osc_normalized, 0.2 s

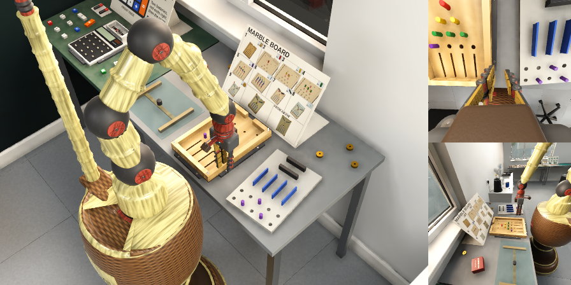R 345 -53 83, 1 2 -100, 0 -100 -2, 25. Camera -386 -840 1499, 42 48 -77, 71 -70 -5

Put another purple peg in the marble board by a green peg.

[-0.118, -0.305, 0.001, -0.002, 0.003, 0.039, 0.62]
